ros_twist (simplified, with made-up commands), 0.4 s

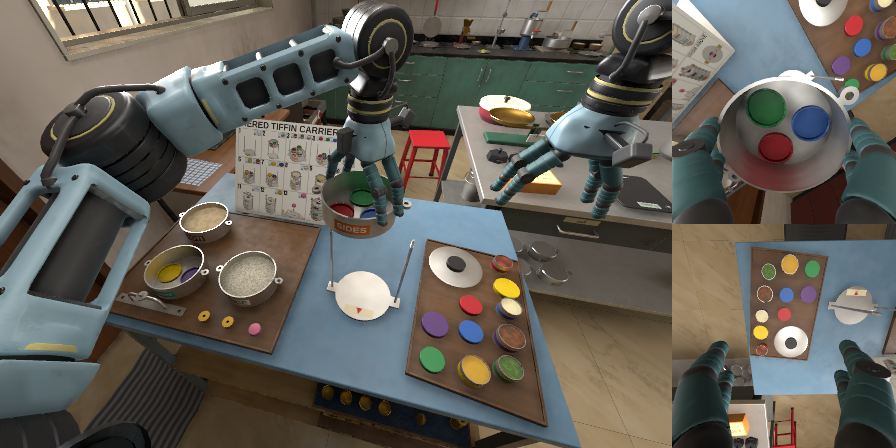R 520 -224 338, 0 0 -100, 0 100 0, 112, tips 19 -66 131, 19 66 131, -19 66 131, -19 -66 131. L 499 60 312, 1 1 -100, -67 -74 -1, 112, tips 19 71 127, 19 -71 128, -19 -72 127, -19 74 126. Base. Head 14 44. Camera 134 18 587, 70 17 -69, 23 -97 0

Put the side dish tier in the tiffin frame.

right_twist: {linear: {x: 0.000, y: -0.001, z: 0.000}, angular: {x: 0.00, y: 0.00, z: 0.00}}
right_gripper: {position: 0.112}
right_thumb: {thumb_x: 0.000, thumb_y: 0.000, thumb_z: 0.000}
right_index: {index_x: 0.000, index_y: 0.000, index_z: 0.000}
right_middle: {middle_x: 0.000, middle_y: 0.000, middle_z: 0.000}
right_ring: {ring_x: 0.000, ring_y: 0.000, ring_z: 0.000}
left_twist: {linear: {x: -0.015, y: -0.033, z: -0.059}, angular: {x: 0.00, y: 0.00, z: -0.01}}
left_gripper: {position: 0.112}
left_thumb: {thumb_x: 0.000, thumb_y: 0.000, thumb_z: 0.000}
left_index: {index_x: 0.000, index_y: 0.000, index_z: 0.000}
left_middle: {middle_x: 0.000, middle_y: 0.000, middle_z: 0.000}
left_ring: {ring_x: 0.000, ring_y: 0.000, ring_z: 0.000}
cmd_vel: {linear: {x: 0.000, y: 0.000}, angular: {z: 0.000}}
head: {pan: 0.00, tilt: 0.00}
